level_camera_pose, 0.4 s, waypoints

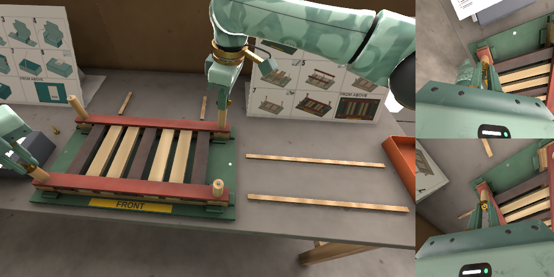R 39 330 373, -2 100 2, -36 1 -93, 13. L -386 359 210, 0 100 -1, 61 1 79, 13. Base. Head 5 52. Camera 1295, 0 79 61, 100 0 0
R510583343498600502464501407013 L403590302500600499561501579013 B500500500 E500500

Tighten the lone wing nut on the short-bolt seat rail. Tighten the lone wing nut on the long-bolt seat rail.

R510583343499600501402499479000 L403590302499600499600500492000
